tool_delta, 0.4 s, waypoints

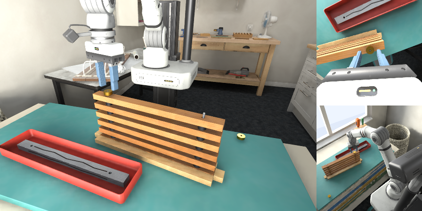R -150 193 521, 0 100 0, -81 0 59, 46. Base. Camera 429, 0 45 89, 100 -1 0

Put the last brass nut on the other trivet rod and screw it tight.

R458445507500500466500
